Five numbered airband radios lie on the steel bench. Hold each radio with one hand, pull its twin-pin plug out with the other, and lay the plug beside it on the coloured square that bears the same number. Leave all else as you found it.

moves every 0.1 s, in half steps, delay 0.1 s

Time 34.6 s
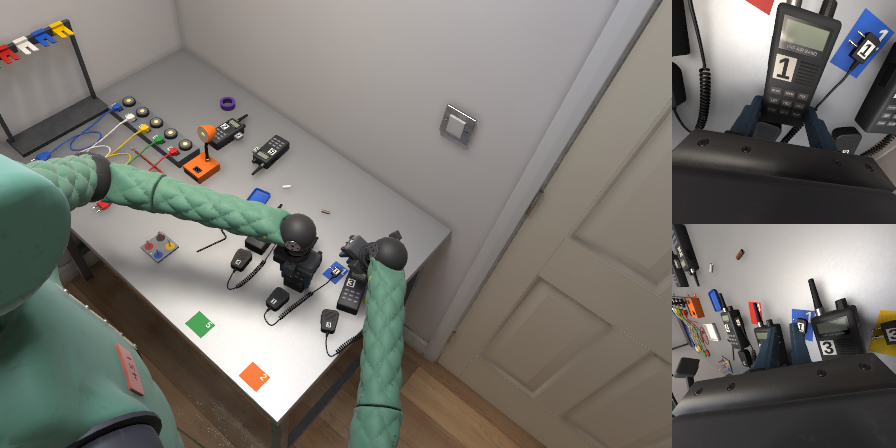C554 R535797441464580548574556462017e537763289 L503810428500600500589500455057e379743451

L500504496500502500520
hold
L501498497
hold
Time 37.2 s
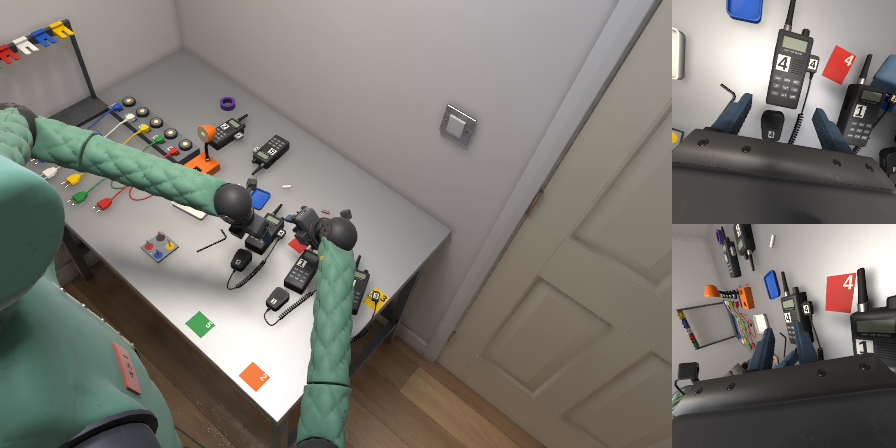C554 R498787459448562559556576469028e516770301 L473797456516595528587500451084e343717460

hold
L498498496
hold
hold
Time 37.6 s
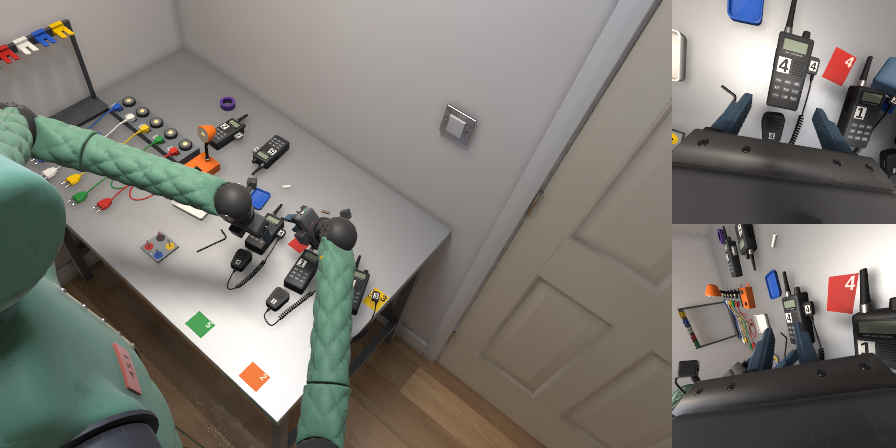C554 R498787459448562559556577469028e516770301 L473797456515595528587500451084e343717461

L503514501502500499495
L504536505502500499491
L504552505
L504554505
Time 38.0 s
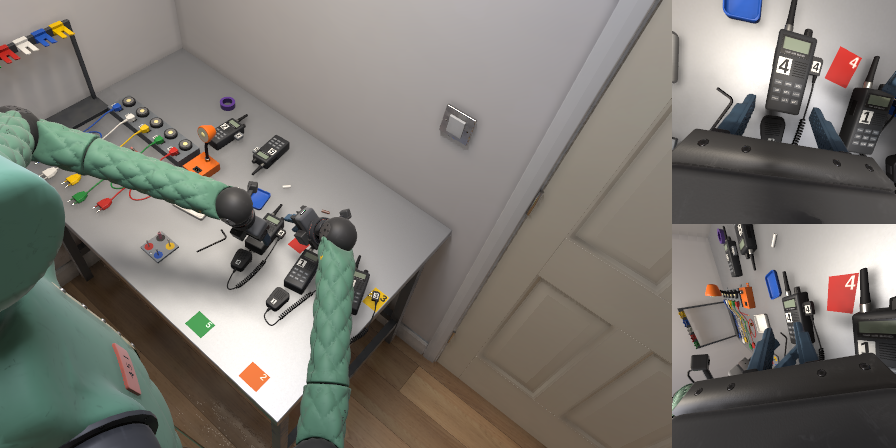C554 R498787459448562559556577469028e516770301 L474802457516595529587500451075e344719460

L505542502
L502528499
L499512498
hold
